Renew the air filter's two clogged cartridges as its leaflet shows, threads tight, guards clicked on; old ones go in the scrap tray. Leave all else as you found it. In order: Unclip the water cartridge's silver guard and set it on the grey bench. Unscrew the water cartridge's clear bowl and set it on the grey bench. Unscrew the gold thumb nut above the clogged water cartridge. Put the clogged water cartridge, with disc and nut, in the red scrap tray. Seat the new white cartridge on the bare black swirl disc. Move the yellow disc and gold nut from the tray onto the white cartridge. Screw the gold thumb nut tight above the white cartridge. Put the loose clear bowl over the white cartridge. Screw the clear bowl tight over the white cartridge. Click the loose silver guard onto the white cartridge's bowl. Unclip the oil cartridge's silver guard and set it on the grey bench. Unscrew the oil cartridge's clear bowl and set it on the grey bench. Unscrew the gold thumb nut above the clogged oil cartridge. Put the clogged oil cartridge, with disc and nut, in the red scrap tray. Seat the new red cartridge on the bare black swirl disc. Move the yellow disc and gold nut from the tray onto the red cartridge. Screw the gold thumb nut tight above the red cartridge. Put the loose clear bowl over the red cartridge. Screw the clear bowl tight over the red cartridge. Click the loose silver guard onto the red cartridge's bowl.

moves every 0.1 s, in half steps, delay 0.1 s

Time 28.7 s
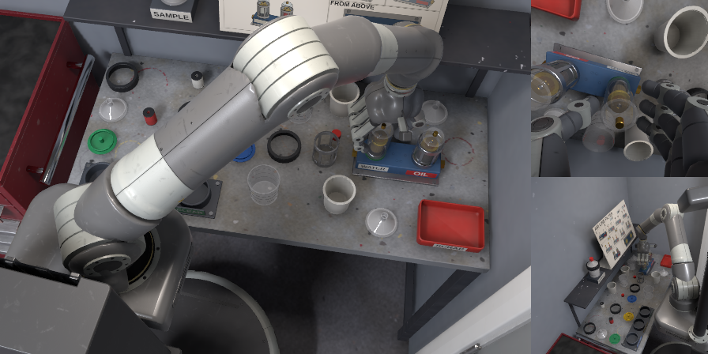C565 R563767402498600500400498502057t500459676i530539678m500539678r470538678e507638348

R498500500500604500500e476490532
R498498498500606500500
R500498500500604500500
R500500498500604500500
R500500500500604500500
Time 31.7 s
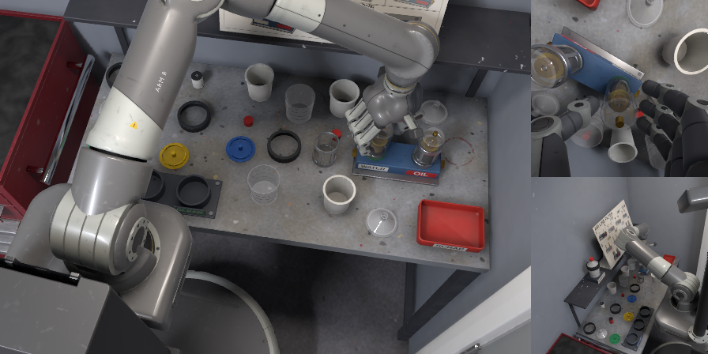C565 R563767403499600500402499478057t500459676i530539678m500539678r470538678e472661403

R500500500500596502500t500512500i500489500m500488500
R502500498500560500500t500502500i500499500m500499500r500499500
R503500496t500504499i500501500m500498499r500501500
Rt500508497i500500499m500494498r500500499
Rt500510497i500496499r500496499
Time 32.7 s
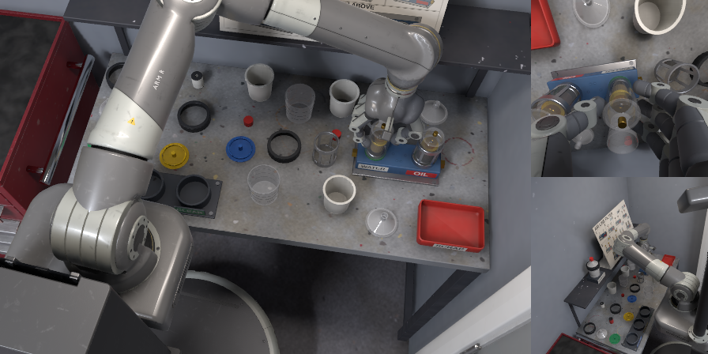C565 R563767402498600501406498534043t500468675i530526677m500535678r470525677e470669407

R500500502500434500500t500511498r500499500
R500500502500406500500
R498500502500398500500
R497500504500396500500
R498500502500396500500
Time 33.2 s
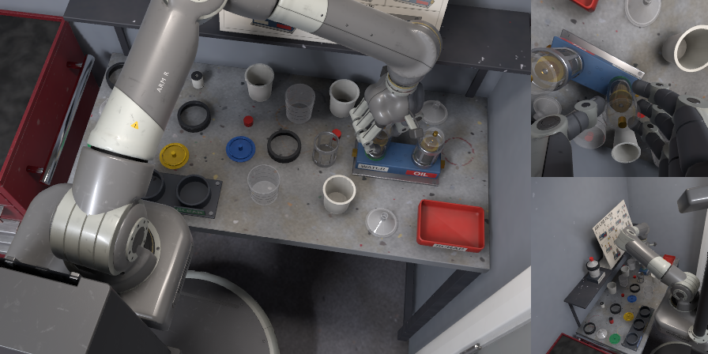C565 R563767403498600499407498463043t500468676i530525677m500534679r470524677e473661403

R496500501500396500500
R496500501500396500500
R494500501500396500500
R494500499500398500500
R494500499502398500500
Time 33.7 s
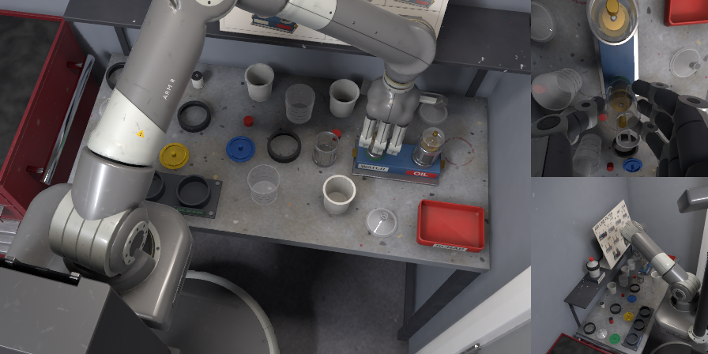C565 R563767404500600498482498402043t500469676i530525677m500535679r470524677e477651395

R494500499502396500500
R494500497500396500500i500499500m500486497r500499500
R494500497500398500500
R495500495500398500500
R495500495500396502500
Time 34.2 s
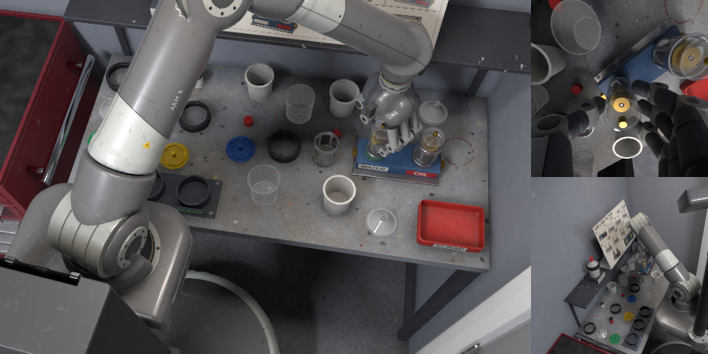C565 R562767403502600499572498431043t500469676i530524677m500535679r470523677e482642385

R497500495500396502500
R497500493500398502500
R497500493500398500500
R499502494500396500500
R501500494500396502500
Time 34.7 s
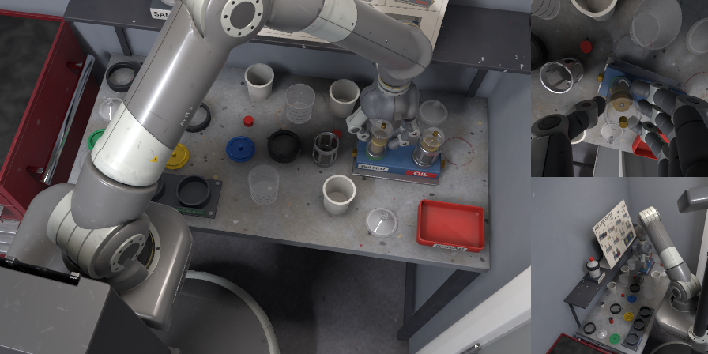C565 R562767403503600500597497524043t500469676i530524677m500535679r470523677e488636374

R501500496500398502500
R501500496500398502500
R503500496500396502500
R502502498500396502500
R502502498500398500500
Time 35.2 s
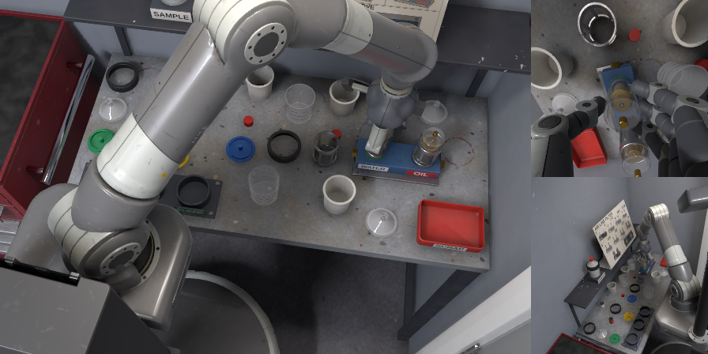C565 R562767402501600502532498595043t500470676i530524677m500536679r470523677e495634364

R502500498500398500500
R502500500500396500500
R502502500500396500500
R502502502500398502500
R502500502498398500500
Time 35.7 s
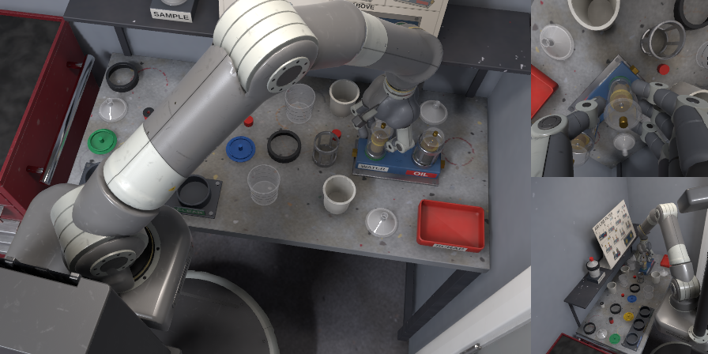C565 R563767402499600502438498579043t500470676i530524677m500536679r470523677e501635355

R502502502500396500500
R500502502500396500500e517508483
R500502502500398500500
R500500502500422500500
R500496502500464500500
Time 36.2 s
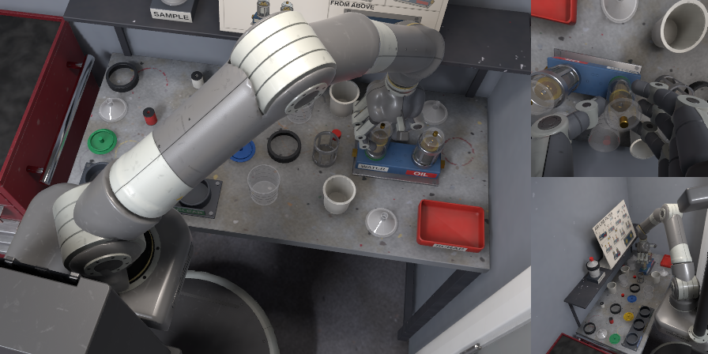C565 R563766403498600500400498493042t500470676i530524677m500536679r470523677e507638349

R500492500500492500500
R500488502
R500490500
R500494500500500500500
hold
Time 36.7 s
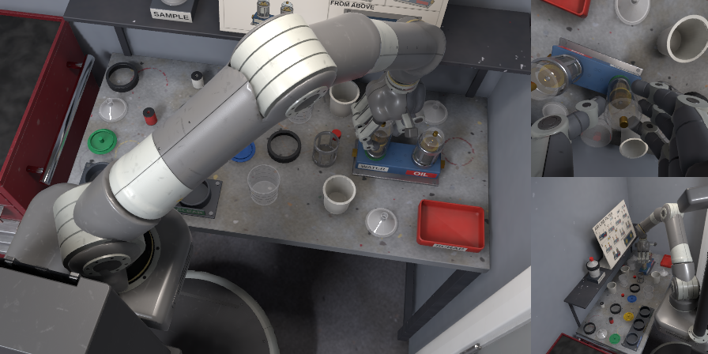C565 R563765403498600500401498484043t500470676i530524677m500536679r470523677e507637348

hold
R500486500500516500500
R500470498500530500500
R498452500500534500500
R498440498500532500500
R501436496500534500500
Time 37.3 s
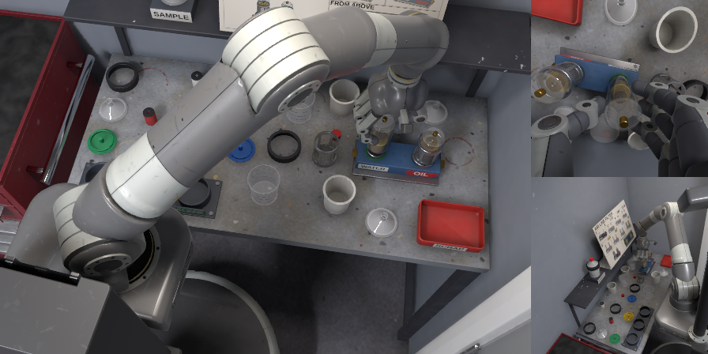C565 R563759403498600500400498502043t500470676i530524677m500536679r470523677e504634348

R504442491500534502500
R518458471500532502500
R532476449500534500500
R540506430500534500500
R543530425500532500500
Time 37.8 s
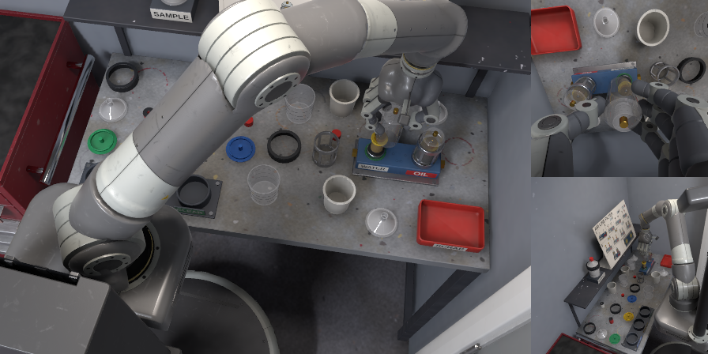C565 R567745396498600501406498534043t500470676i530524677m500536679r470523677e498628344

R537556434500532502500
R530572447498534500500
R522584461498534500500
R513586474500534498500
R507574487500534498500
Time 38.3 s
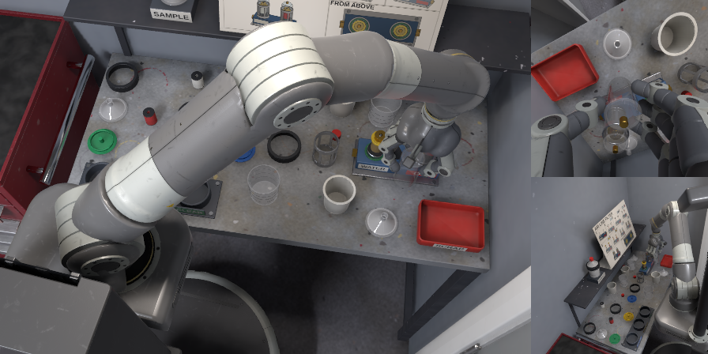C565 R576761380498600501422498562043t500470676i530524677m500536679r470523677e507635342

R501552494500530498500
R498526500500518498500
hold
R500500500500500500500
R500500500
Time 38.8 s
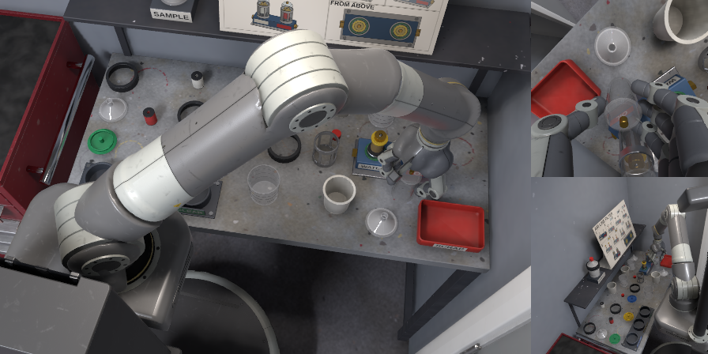C565 R577774378499600501437498578043t500470676i530524677m500536679r470523677e510640344

R500502500
R500512500500500502500
R502522498499500504500
R502524498t500508498m500484496
R500518500t500506498m500488497
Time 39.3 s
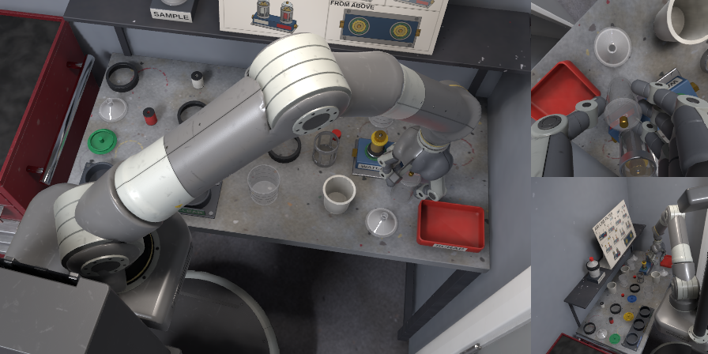C565 R577776378497600501437497577043t500470676i530524677m500536679r470523677e512642344

R498508502t500502499m500496499
R497500504t500499500i500501500m500501500r500501500
Rt500498500i500502500m500503500r500503500
Rt500497500i500504500m500503500r500504500
Rt500496500i500505500m500504500r500505500
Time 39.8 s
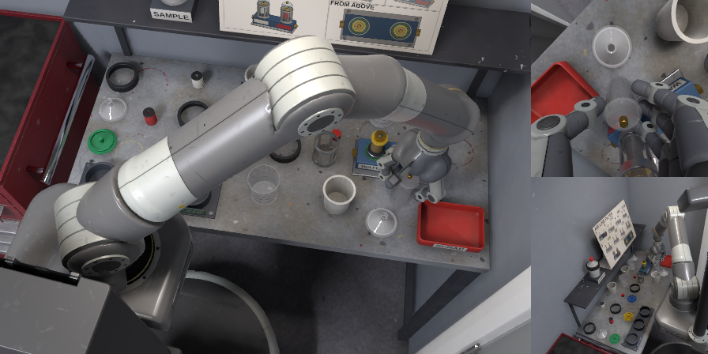C565 R577779378497600501437497577046t500468676i530525677m500537679r470524677e513644345

Rt500491500i500511501m500506500r500512501
Rt500493500i500510501m500503499r500511501
Ri500508501m500499499r500509501
hold
R500496500500502500500i500502500m500497500
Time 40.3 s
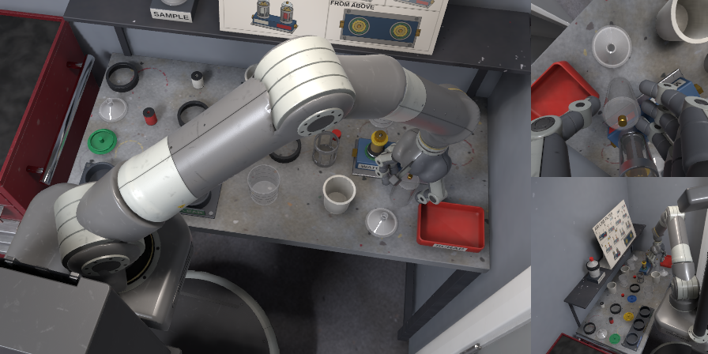C565 R577779378497600501437497577058t500460676i530536678m500542678r470537678e513644345

R500472500500512500500
R498444502500522500500t500504500i500496500m500496500r500496500
R493426505500528500500t500505500i500492500m500489500r500495500
R489424516502530500500t500505500i500496500m500495500r500495500
R475438544502528500500t500505500i500496500m500495500r500495500
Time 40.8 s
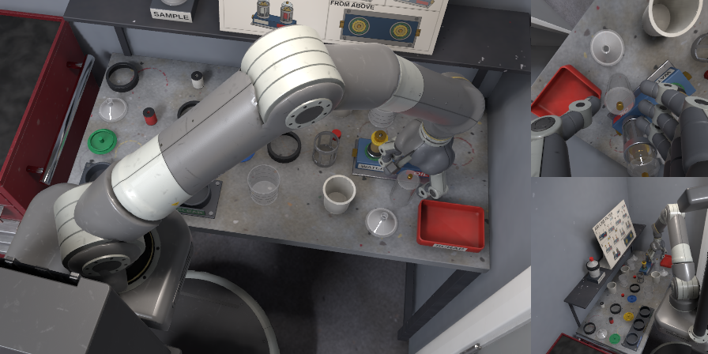C565 R576768379497600502449497586051t500462676i530535678m500536678r470535678e508638345

R458456570502528500500t500505500i500496500m500496500r500495500
R449480586502528500500t500502500i500501500m500499500r500500501
R450502584502528500500t500504499i500499500m500498500r500499500
R461526564502528500500t500503500i500498500r500498500
R476540540502528500500t500504499m500498499r500497499
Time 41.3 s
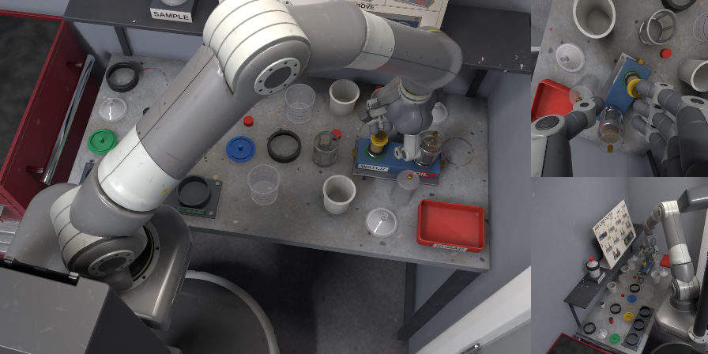C565 R566759397499600505474495596040t500467676i530531678m500530678r470531678e499631352

R489542516502528500500t500508498i500496499m500495499r500495499
R497534504502526498500t500502500i500499500m500499500r500499500
R500520498502516498500t500499501
hold
hold
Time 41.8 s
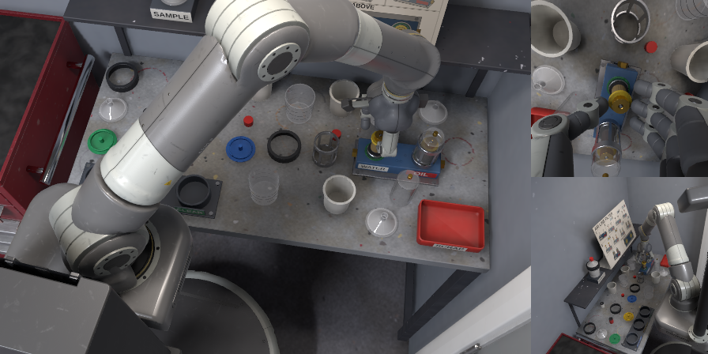C565 R563768402500600506498494600032t500472675i530528678m500527678r470528678e499634358

hold
R498500502500542500500t500502500m500499500r500499500
R498500502500586502500t500505499i500498500m500498500r500498500
R496500501500600500500t500501500m500499500r500499500
R498500500500602500500t500499500
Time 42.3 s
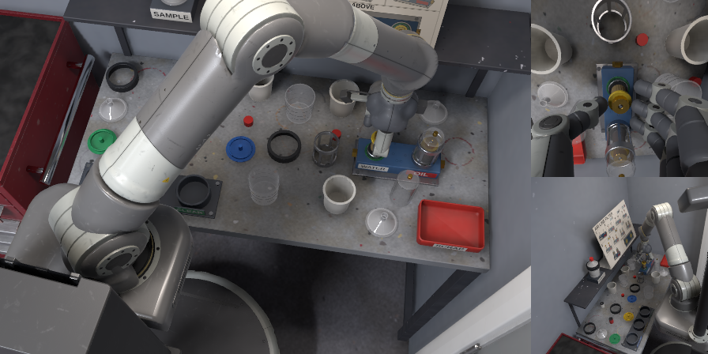C565 R562768402502600506529494595032t500472676i530528678m500527678r470527678e497634361

R500498500500602500500
R500500502498602500500
R497500504498600500500
R500498502500600500500
R500500500500602500500
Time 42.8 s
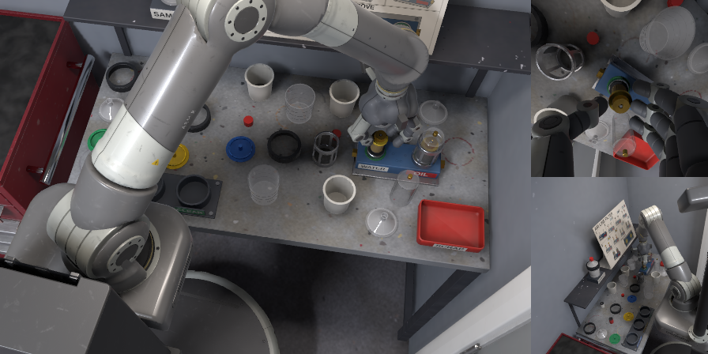C565 R562768403506600501596494529032t500471676i530527678m500527678r470527678e488635373

R500500502500602500500
R499500504498600500500
R500500502498600500500
R502500500500600500500
R502500500500602500500
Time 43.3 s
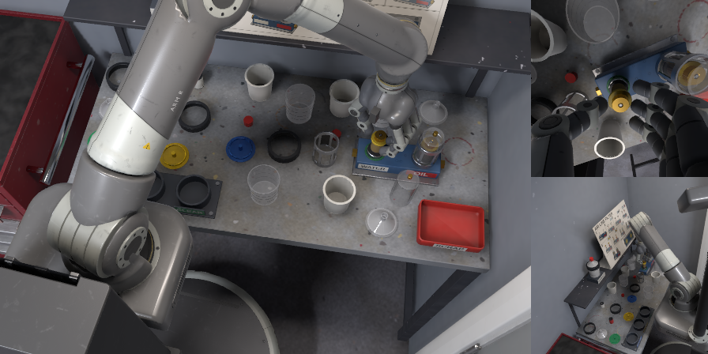C565 R562768403504600496577494437032t500471676i530527678m500527678r470527678e481642385

R502500500500602500500
R502500500498600500500
R502500500498600500500
R502502500500600498500
R500502498500600500500
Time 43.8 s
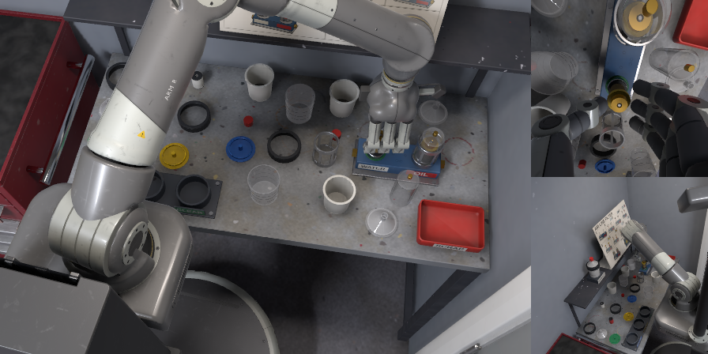C565 R563767403499600494490494401032t500471676i530527678m500527678r470527678e477651395

R500500498500600500500
R502500500500600500500
R502500498500600500500
R500500498500602500500
R500500498500602500500t500504500i500497500m500496500r500496500
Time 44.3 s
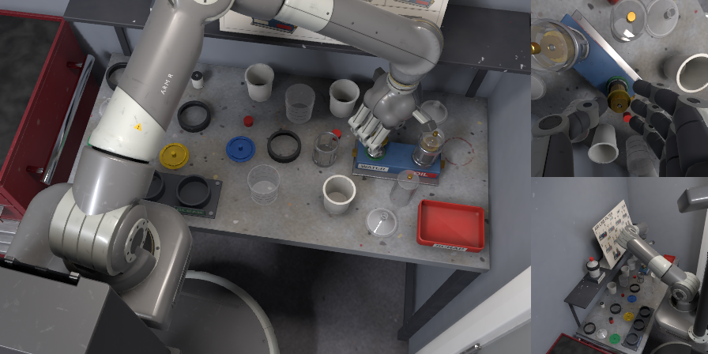C565 R563768403495600497412494452032t500471676i530527678m500527678r470527678e475661402

R500500498500600500500t500512500i500489500m500489500r500488500
R500500498500592500500m500489500r500488500
R500500498500556500500t500504500i500497500m500498500r500498500
R502500498500520500500t500504497i500502499m500498498r500502499
R502502498t500510495i500500499m500494497r500499498
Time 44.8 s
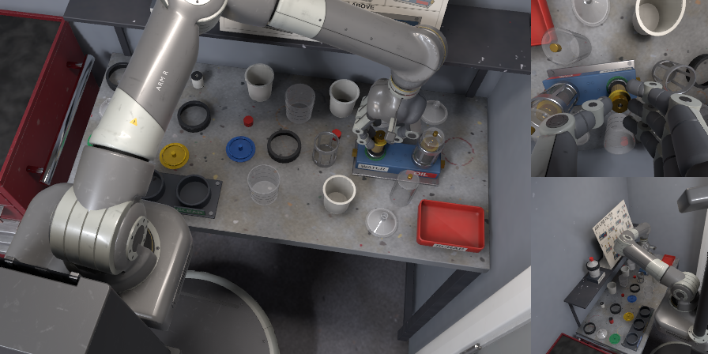C565 R563767403495600502406494533021t500478677i530518678m500522679r470517678e472670407

Rt500515493i500496498m500490496r500495497
Rt500513494
Rt500514495i500494499m500486496r500494499
R498498500500492500500t500513495i500496499
R498498502500454500500
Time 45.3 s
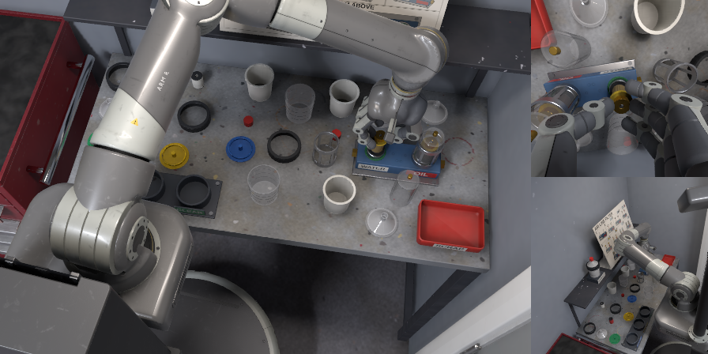C565 R563768402495600502406494534019t500481674i530515676m500524678r470514675e473670407

R498498502500414500500t500513495i500498499m500484495
R497498504500396500500r500499500
R497498504500394500500t500514495e508466481
R496498501500394500500i500499500
R496500501500392500500
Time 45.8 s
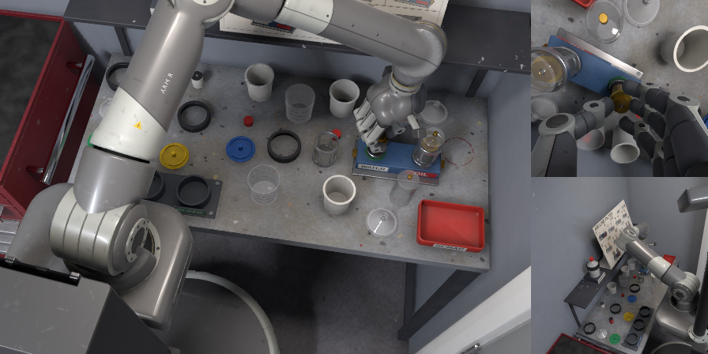C565 R563768403494600498408494462019t500481675i530512675m500523678r470511675e475663403

R496500501500392500500
R494498501500394500500
R494498499500394500500
R494500499500394500500
R494500497500394500500
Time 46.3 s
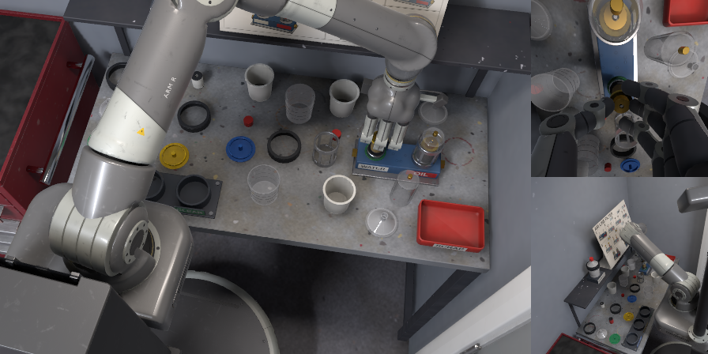C565 R563768404499600494483494402019t500481675i530511675m500523678r470510675e477652396

R495498495500392500500i500499500m500483495r500499500
R495498495500392500500
R495500495500394500500
R497500493500394500500
R497500493500394500500m500481494r500499500
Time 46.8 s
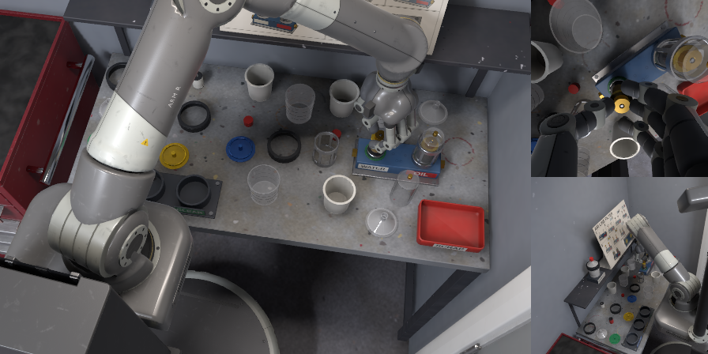C565 R562768404504600496575494434019t500482675i530510675m500524679r470510675e480642386

R499498494500392500500
R499500494500392500500
R501500494500394500500
R501498494500394500500
R503500494500394502500
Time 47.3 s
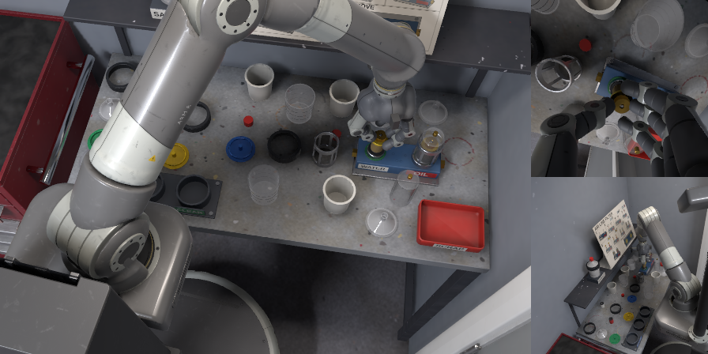C565 R561767403506600501596494528019t500482675i530510675m500524679r470509675e487635373

R503500496500394502500
R505500497500394500500
R504500499500396500500
R504500499500394502500
R504500501500394502500
